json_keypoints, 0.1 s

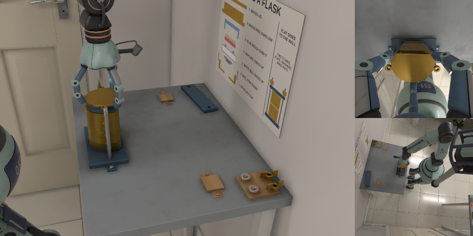R 298 52 156, 1 0 -100, -49 -87 -1, 92, tips 0 -56 147, 45 26 146, -48 26 147. Base. Camera 245 -788 605, 24 82 -53, 96 -27 3
{"arm": {"points": [296.6, 51.9, 276.4, 326.0, 100.6, 156.7, 270.6, 3.1, 156.0], "thumb": [0.0, -55.8, 146.6], "index": [44.5, 26.0, 146.4], "middle": [-48.0, 26.4, 146.7]}, "base": [0.0, 0.0, 0.000]}

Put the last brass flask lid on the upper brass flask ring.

{"arm": {"points": [296.0, 51.4, 271.6, 320.9, 93.8, 151.8, 272.9, 9.2, 151.4], "thumb": [0.0, -40.3, 145.6], "index": [24.3, 16.3, 143.3], "middle": [-25.3, 13.0, 143.6]}}
